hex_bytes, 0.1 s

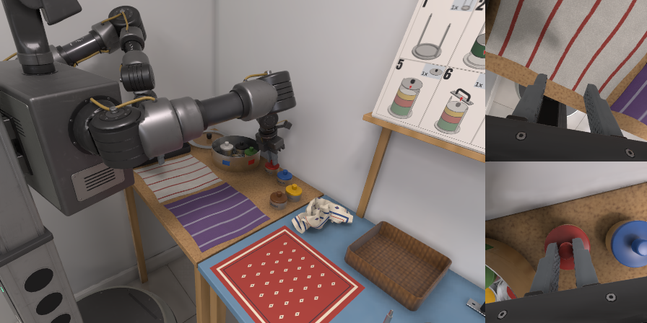R 147 562 1009, 23 96 18, 62 0 -78, 16. L -279 510 895, 5 100 7, 80 0 -60, 46. Base. Camera 1418, 2 49 87, 100 -5 0

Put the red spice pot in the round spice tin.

8117FD78D800800800FF080080080080080080094C800800800
